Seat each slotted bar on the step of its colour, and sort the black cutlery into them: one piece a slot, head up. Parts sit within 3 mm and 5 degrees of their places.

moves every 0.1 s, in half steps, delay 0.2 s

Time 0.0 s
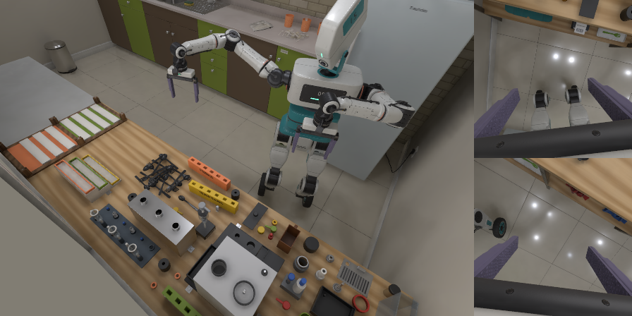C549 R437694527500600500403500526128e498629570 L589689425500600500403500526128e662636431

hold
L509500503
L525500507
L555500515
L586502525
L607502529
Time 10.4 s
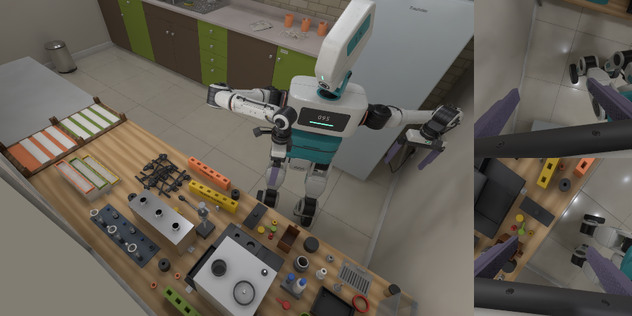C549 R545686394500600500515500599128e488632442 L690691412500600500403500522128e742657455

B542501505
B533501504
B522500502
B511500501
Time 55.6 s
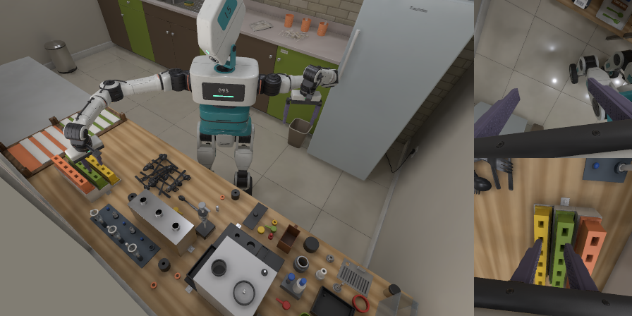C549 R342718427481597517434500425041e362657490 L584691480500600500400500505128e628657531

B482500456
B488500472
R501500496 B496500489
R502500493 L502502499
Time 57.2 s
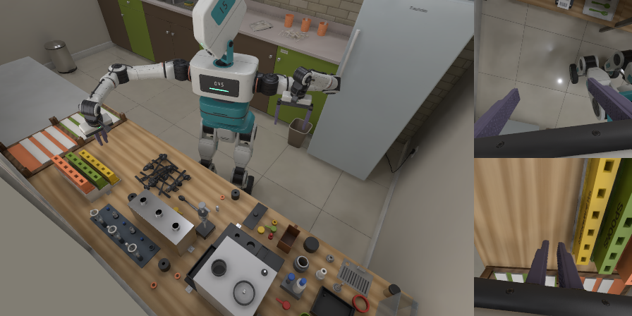C549 R341720463475595520437500423016e358658525 L574691475500600500403500523128e627657517

R612522461505450511500e520498448
R611520459505450511500e525498445
R611522459503450512500 Le500502500
R613520458501450512500
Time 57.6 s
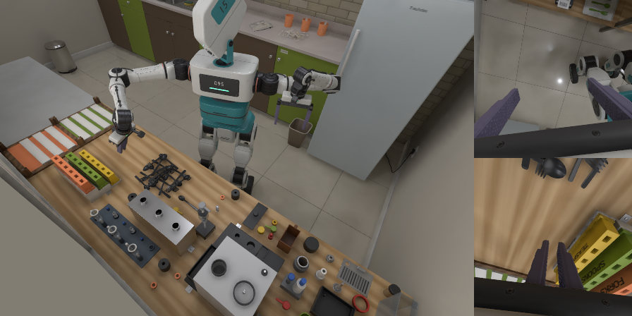C549 R365725454460591512471500404016e361658516 L574691475500600500403500523128e627656517

R613520460501448512500
R613522460500448513500
R615520458498448513500
R615520458497448511500
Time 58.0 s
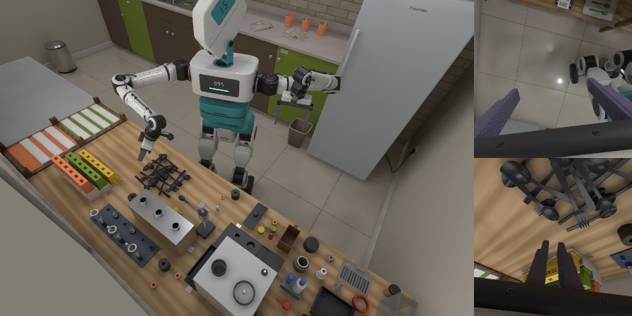C549 R390729445449586495510500400016e370659502 L574691475500600500403500523128e627657517

R615522458495448512500
R615520458493448510500
R613522460493448510500
R602526464492454509500
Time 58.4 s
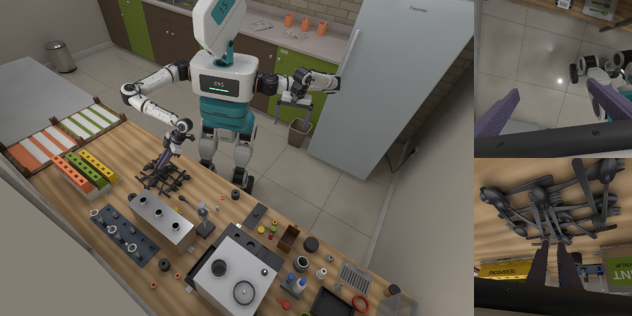C549 R416734436447580472548501412016e383662487 L574691475500600500403500523128e627657517

R585532469492462507500e554510470
R553534480495476504500
R524530491498488501500
R508518498
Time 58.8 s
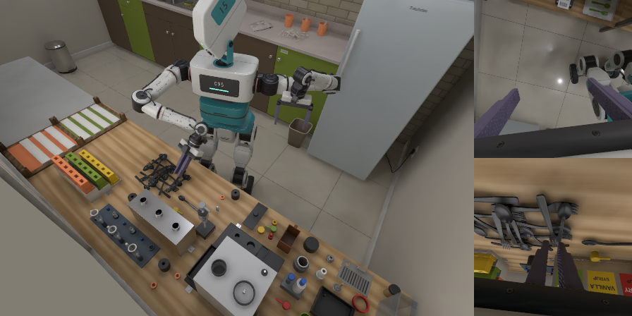C549 R437740429454574451573500432016e397665478 L574691475500600500403500523128e627657517

R502506499
hold
hold
R500514500
R500528500
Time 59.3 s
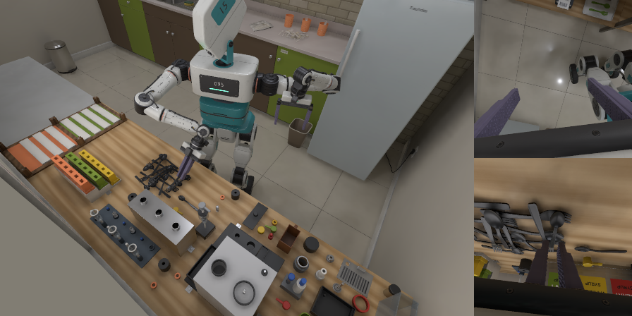C549 R439743428456574450575500434016e400667477 L574691475500600500403500523128e627657517

R500532500
R500530500500498500484
R500518500
R500506500
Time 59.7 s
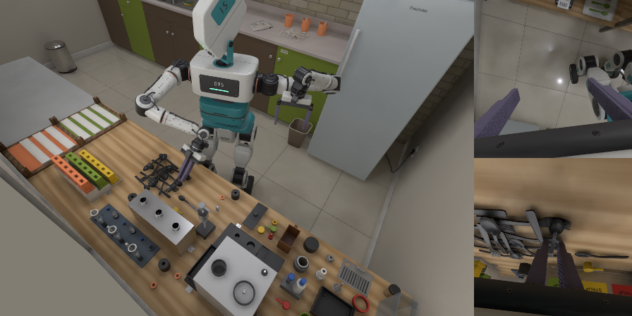C549 R439748428456574450575500434016e400670477 L574691475500600500403500523128e627657517

hold
hold
hold
R500498500
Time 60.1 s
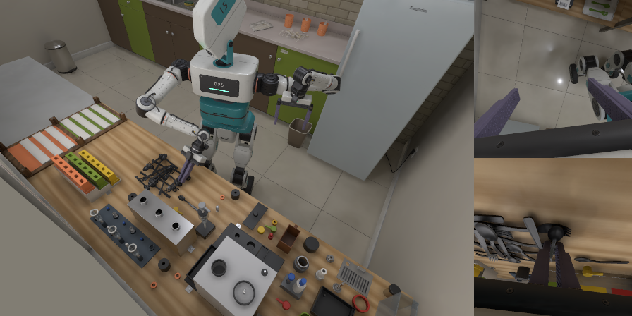C549 R439750428456574449576500435006e401671477 L574691475500600500403500523128e627657517

R500484500
R496468501500502500500
R485456505503512497500
R467450510508522491500
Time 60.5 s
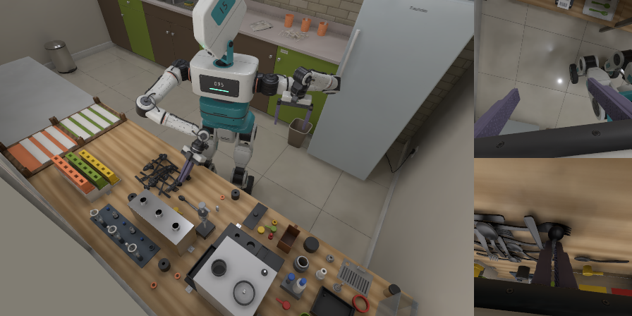C549 R439749428456574449576500435006e400670477 L574691475500600500403500523128e627657517

R444454516514538483500
R425464522517552478500
R414470525517560474500
R412472528514562471500
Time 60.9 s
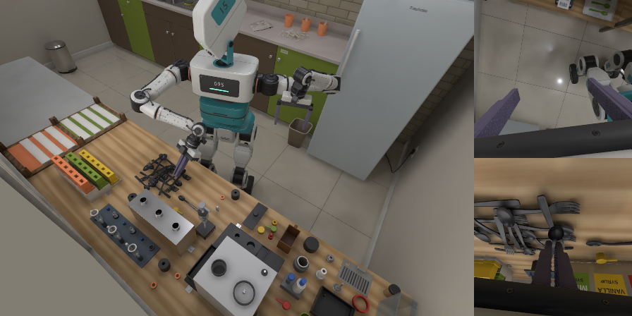C549 R432739430454580462563499423006e394665480 L574691475500600500403500523128e627657517

R412474528510562470500e436488552
R412474528506560469500
R414472527503560468500
R412474528499560469500
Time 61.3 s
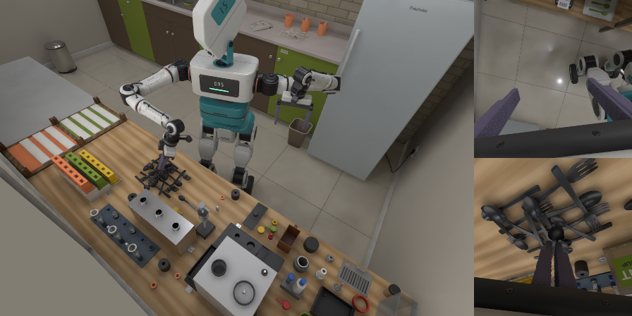C549 R412733436462592491521499402006e380663490 L574691475500600500403500523128e627657517

R412476526495560470500
R414478527491562469500
R414478527487562470500
R412478528485560471500
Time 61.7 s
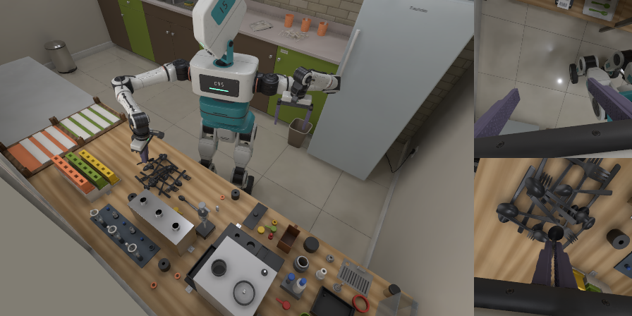C549 R393727442486599503475499403006e367663506 L574691475500600500403500523128e627657518

R412480528482560474500
R412482526479560477500
R414482525475560480500
R414484527472560483500
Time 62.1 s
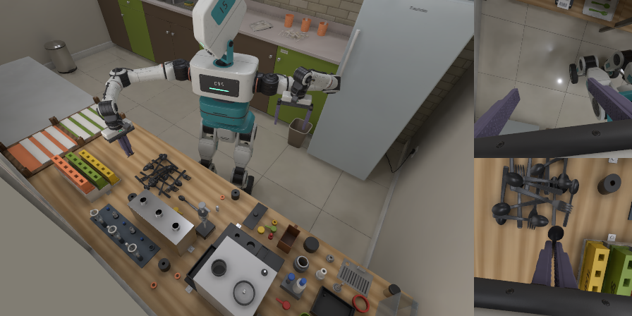C549 R374722448508599493433500425006e357663527 L574691475500600500403500523128e627657518

R414486527471560486500
R412488528469560488500
R412488526469560493500
R412488528468560497500
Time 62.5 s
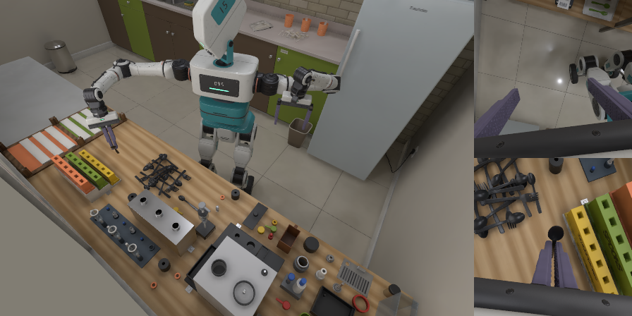C549 R354718454512594468407500463006e355662550 L574691475500600500403500523128e627657517

R414490527467562501500e523490585 Le502500499
R412490528468562505500
R412488526469560509500
R414490525470558511500
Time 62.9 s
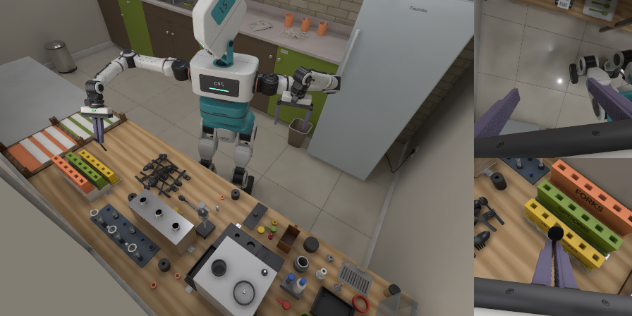C549 R335716460494582444400500510006e358659571 L574691475500600500403500523128e627657517

R423498514474552512500
R431504499480542510500
R450510486490524507500
R470514482495510504500
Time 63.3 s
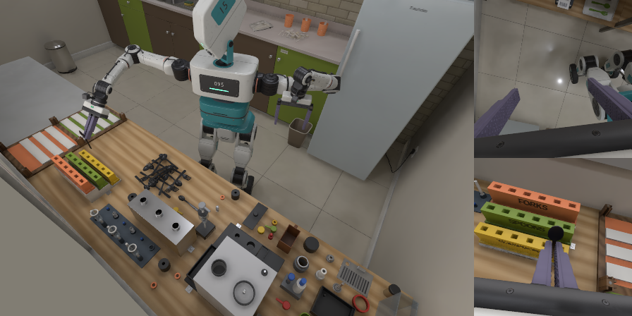C549 R316714465462567436414500551006e361658579 L574691475500600500403500523128e627657517

R486508487
R495502497
hold
hold
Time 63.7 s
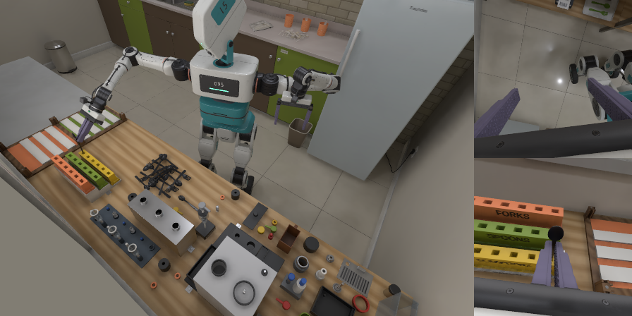C549 R309717461453562437420500560006e359659575 L574691475500600500403500523128e627657517

R501508498502500499500
R501516498502498499500
R499526498502498499500
R499532498
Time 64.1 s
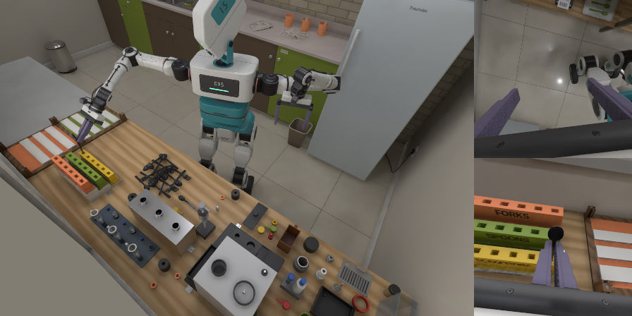C549 R309718461453563438420500560006e359659574 L574691475500600500403500523128e627657517

R499540498
R499548498
R499546498
R498536499
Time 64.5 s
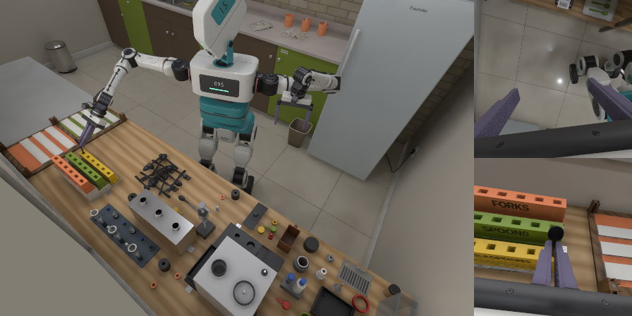C549 R308726461454563438420500560006e359660572 L574691475500600500403500523128e627657517

R498520501
hold
hold
hold
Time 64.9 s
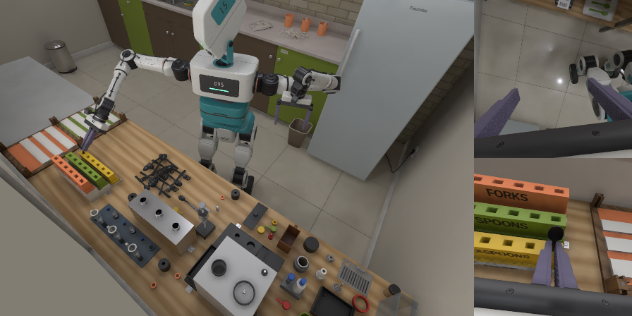C549 R308732461454563438420500560006e358661570 L574691475500600500403500523128e627657517

R500500500499500498510
R500500500499500498509
hold
hold
R502498501
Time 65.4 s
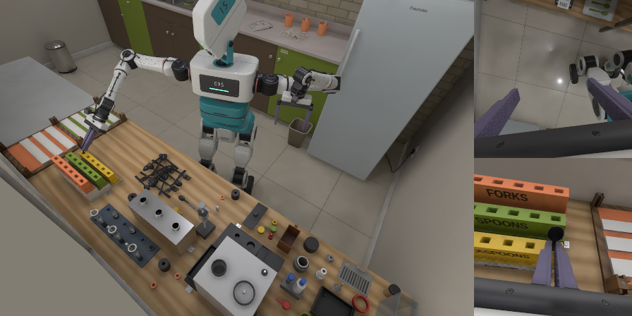C549 R308732461454563437420501560006e358660570 L574691475500600500403500523128e627657517

R509490510
R516480518
R527470528502500499500e513494536
R540468528507502496505e514494533
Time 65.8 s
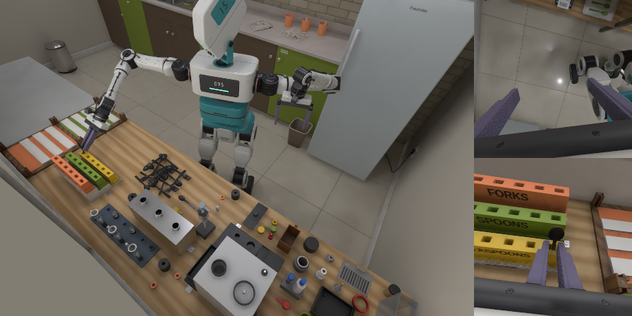C549 R309731462454563438420501560015e358660571 L574691475500600500403500523128e627657517

R563482509517504487500e502500506
R585500485527506479500
R601512468534506473500
R612520461538508468500
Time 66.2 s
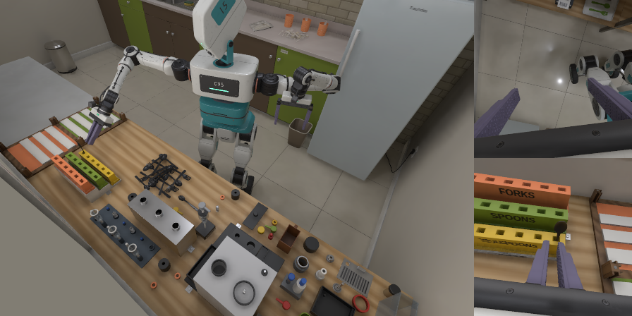C549 R318725466456569442421500561018e360659577 L574691475500600500403500523128e627657517

R617520457540508465500
R619520457540510465500
R617520459537510464500
R617520459537508464500e511510367
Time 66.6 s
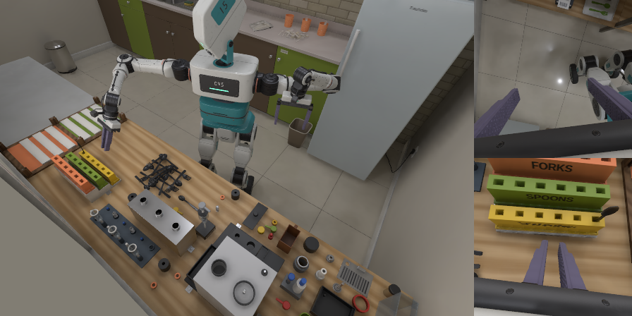C549 R342729459471590466424500565020e355663556 L574691475500600500403500523128e627657517

R615518460537508464500e524508368
R615518458535508465500e536510373
R615520458535510463500e545516383 Le501502498
R612520461533510463500
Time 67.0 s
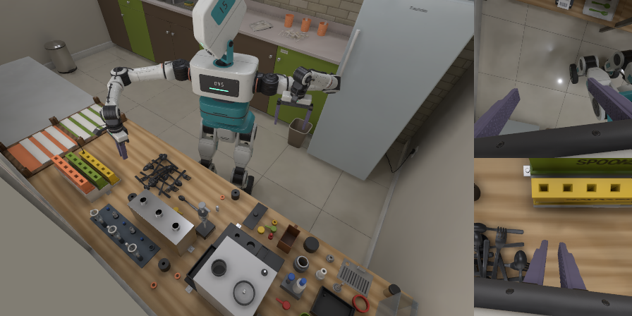C549 R367733450495600496429500571020e357666527 L574691475500600500403500523128e627656518

R600524464528508467500
R583530469523506472500
R553534480513504481500
R524530491506502492500
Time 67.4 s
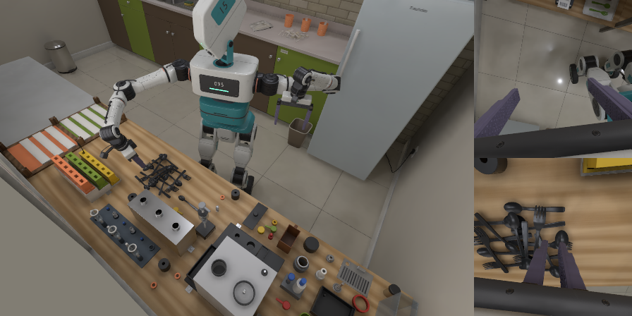C549 R392737442523595520434500575020e369670503 L574691475500600500403500523128e627657517

R506518498
hold
R498502499
hold
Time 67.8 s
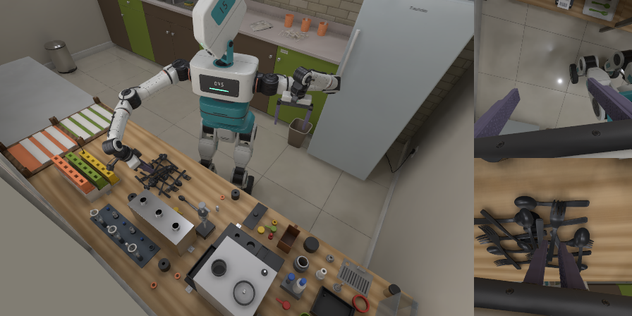C549 R399743439531591527435499576020e376675496 L574691475500600500403500523128e627657517

hold
R500514500
R501528502
R502534501
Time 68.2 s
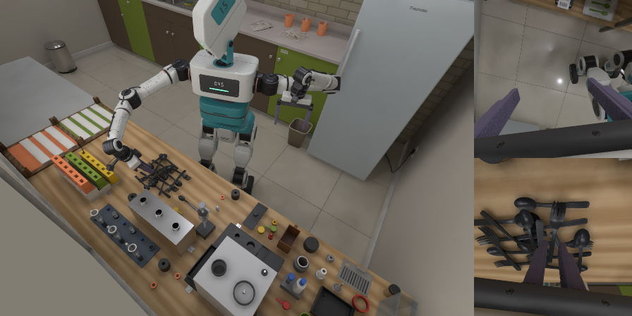C549 R399743439531591527435500576020e376675496 L574691475500600500403500523128e627657517

R502530499498500501480
R500518500
hold
R500500500
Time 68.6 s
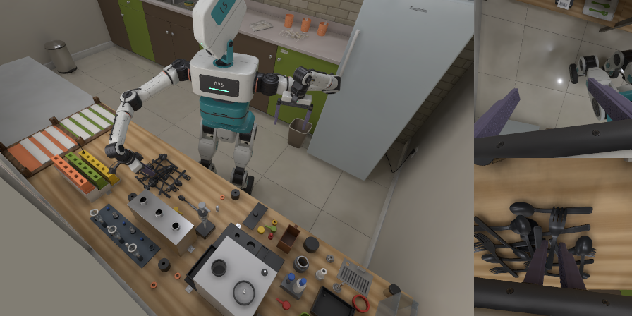C549 R400750439531591526435500576020e377678496 L574691475500600500403500523128e627657517

hold
hold
R500498500
R500484500
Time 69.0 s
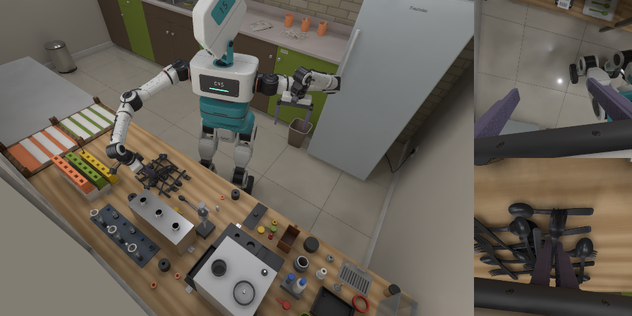C549 R400751439531591526435500576008e376678496 L574691475500600500403500523128e627657517

R496466499
R479446500493498506500e479466514
R458434500487498514500
R431430499480496525500
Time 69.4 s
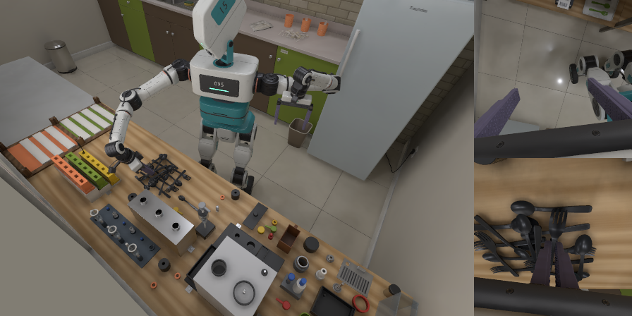C549 R399747439531592526435500576008e376676496 L574691475500600500403500523128e627657517

R410434499472492533500
R399436498468492534500
R397438497466494535500
R397440497467492537500
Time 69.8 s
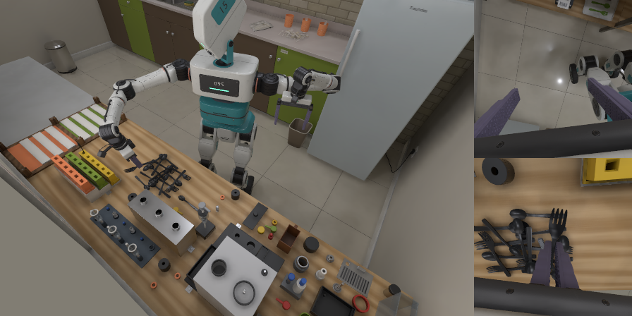C549 R385732439513598511433500574008e367667506 L574691475500600500403500523128e627657517

R397442497467492537500e468478576
R393444498465492535500e474482581
R393446498463492536500e477492584
R391450499463492536500e482500589
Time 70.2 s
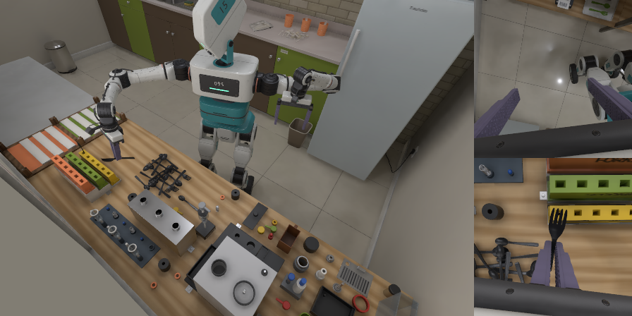C549 R362719438486598485428500570008e359661522 L574691475500600500403500523128e627656518

R391452497460492535500
R388456495458492535500
R386458496458492535500
R389460497458492535500
